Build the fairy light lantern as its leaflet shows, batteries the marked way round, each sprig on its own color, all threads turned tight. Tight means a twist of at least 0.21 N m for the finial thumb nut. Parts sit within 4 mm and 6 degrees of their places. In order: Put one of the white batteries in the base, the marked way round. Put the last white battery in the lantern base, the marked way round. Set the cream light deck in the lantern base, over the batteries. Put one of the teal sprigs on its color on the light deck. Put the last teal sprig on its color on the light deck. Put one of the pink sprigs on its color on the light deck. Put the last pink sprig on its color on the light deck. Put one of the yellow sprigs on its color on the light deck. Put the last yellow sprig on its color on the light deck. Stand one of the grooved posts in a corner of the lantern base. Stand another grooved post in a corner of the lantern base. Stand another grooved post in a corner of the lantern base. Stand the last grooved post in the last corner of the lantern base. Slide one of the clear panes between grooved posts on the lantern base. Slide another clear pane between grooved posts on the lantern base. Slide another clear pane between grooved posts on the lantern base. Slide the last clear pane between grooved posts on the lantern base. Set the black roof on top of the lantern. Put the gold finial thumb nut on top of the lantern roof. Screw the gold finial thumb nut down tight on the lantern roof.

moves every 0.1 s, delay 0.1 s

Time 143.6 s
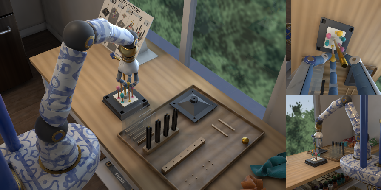C543 R482748529497600509593499537011t500486646i511506646m488507646e448643464

R500507499
R500504500
hold
R500500500
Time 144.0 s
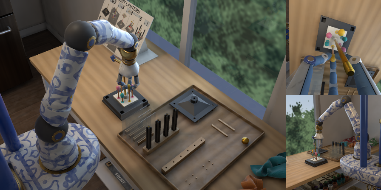C543 R482751528497600509593499537011t500486646i511506646m488507646e449644465

hold
Rt500512494i488491492m515492491
R500502501t500510495i490493494m513493493
R500504502t500508496i492494495m511494494
R500505502t500507497i493495496m509495495
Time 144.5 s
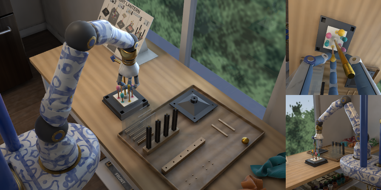C543 R482752529497600509593499537012t500486646i511506646m488507646e449644466

R500504501t500506497i494495497m508496496
R500503500
Ri495496497m507496496
Rt500505498m507496497
